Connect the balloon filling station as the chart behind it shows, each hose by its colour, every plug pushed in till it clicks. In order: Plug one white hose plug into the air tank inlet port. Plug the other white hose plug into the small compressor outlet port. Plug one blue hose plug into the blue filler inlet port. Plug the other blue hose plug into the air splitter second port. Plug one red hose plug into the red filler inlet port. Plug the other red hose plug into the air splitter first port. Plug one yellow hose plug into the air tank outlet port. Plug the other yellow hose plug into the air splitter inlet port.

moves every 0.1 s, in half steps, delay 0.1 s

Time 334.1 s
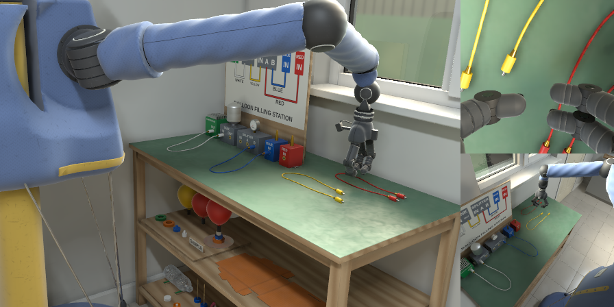C517 R612628623499600501565500576022t500477659i515522660m485521660e550510540

R577520466507528485500e501542474
R553522472509522484500e498548462
R530520481509514487500e494532461
R512512492506506490500e495522472
Re498512487
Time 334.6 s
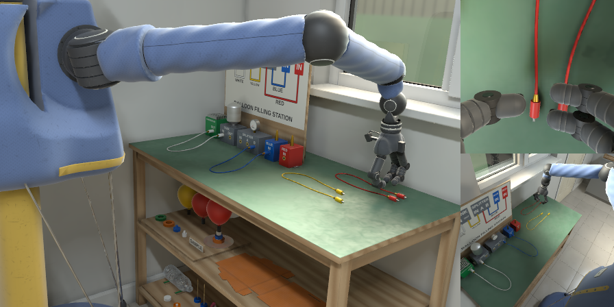C517 R629634615510599508579488560022t500477659i515522660m485521660e550518532

hold
R496498502501500498500
R497498500
hold
R498500499
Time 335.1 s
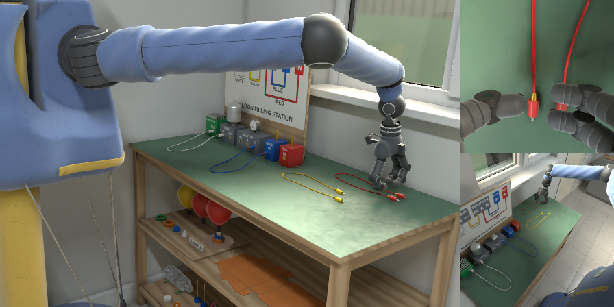C517 R629634615511599509579486560022t500477659i515522660m485521660e549518531

R501510496
R504520493
R505530491
R504530493t500505500i500495500m500496500
R500522497
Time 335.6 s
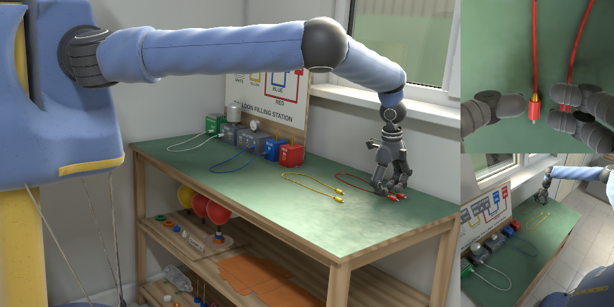C517 R630641613511599509579486560020t500478659i515521660m485521660e550522531

R498510499i500495500m500495500
R499500502t500503500i500495500m500495500
R499498502t500503500i500495500
Rt500503500i500495500m500496500
Rt500501500i500495500m500496500
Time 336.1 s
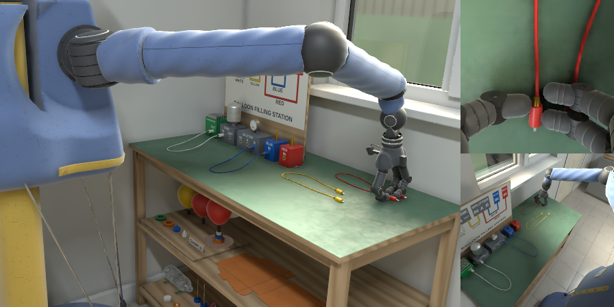C517 R631642613511599509579486560008t500483659i515514660m485514660e550523531

Rt500498500i500495500m500501500
Ri500495500
Rt500502499i500500499m500499500
Rt500504499i500500499m500497500
hold
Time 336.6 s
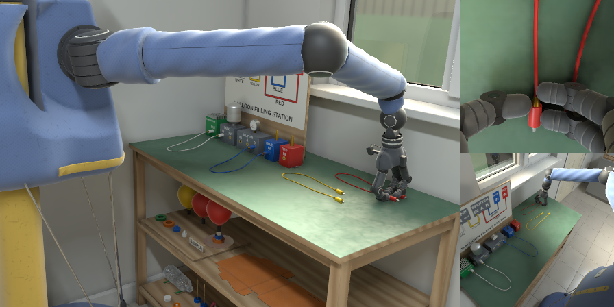C517 R631642613511599509579486560005t500484658i515509660m485514660e550523531

Rm500497499
R497496500t500503499i500499499
R497492500e502494510
R493484502
R485470505m500497499
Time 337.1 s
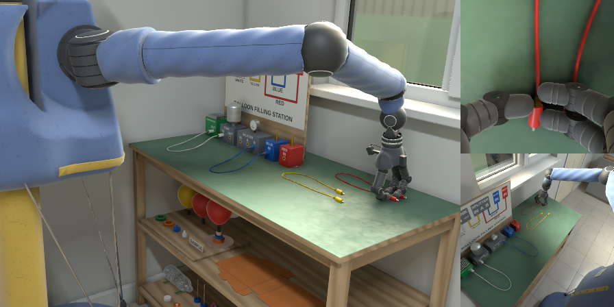C517 R631642613511599509579486560004t500485658i515509659m485513660e550521531

R469460508t500503498i500498499m500496498
R453452515499496502500t500504498
R437456522496486502500i500497499m500495498
R419466531496476502500t500505497
R404476536495466503500i500497499e495482496
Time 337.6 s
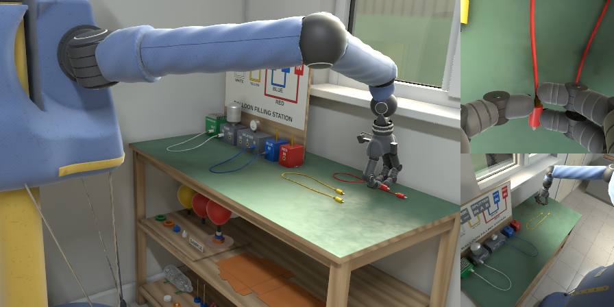C517 R619632617510599508575487565003t500485658i515509659m485513660e548516526

R392488537493458505500t500506497i500497499m500494498e497478503
R387492540493452505500i500496498
R384494540492450503500t500507496m500493497
R386494542492450503500t500508496i500495498m500492497
R384494543492452503500m500492496e507484529
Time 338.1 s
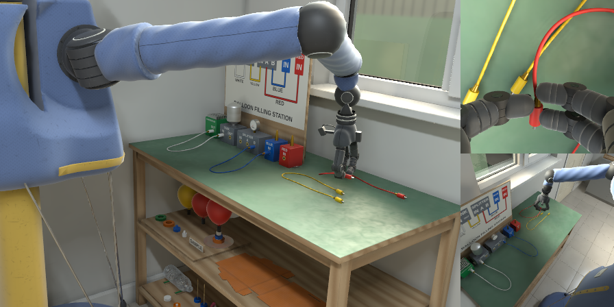C517 R586629629506600505537493592002t500486659i515508659m485513660e547511528

R387494543492452503500t500509495i500495497m500491496e507480538
R389494547493452502500i500494497e509482545
R392496555494450500500t500510494m500490495e511484554
R406500567496452499500
R417504579496452499500
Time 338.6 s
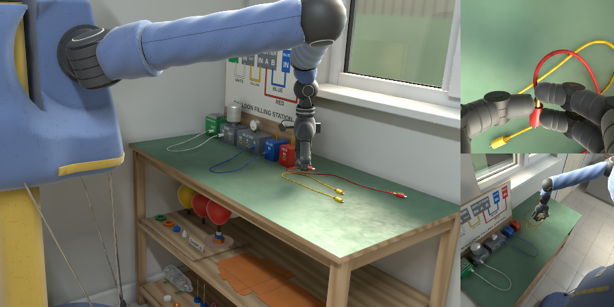C517 R558629643506600501493499600002t500486659i515506659m485513661e550505542

R422504591498450499500t500512493i500494496m500489494e515492594
R430506595501452498500e512494591
R435506595501456498500e510498587
R450510586501460498500t500513492i500492496m500487494e507504582
R473512574503470500500e504510566
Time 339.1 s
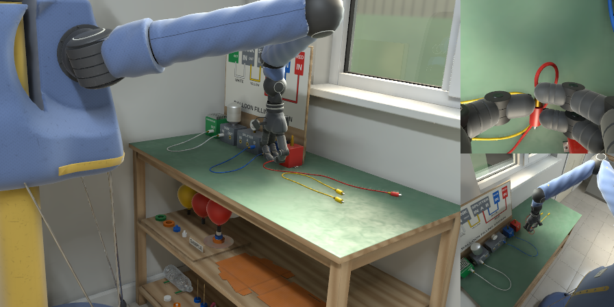C517 R541631665507600503455501589001t500486659i515506659m485513661e552503569

R496514560503480500500
R518516544503490500500t500515491i500491495m500486493
R525516529
R521510518t500516490i500490494m500485492
R512504510
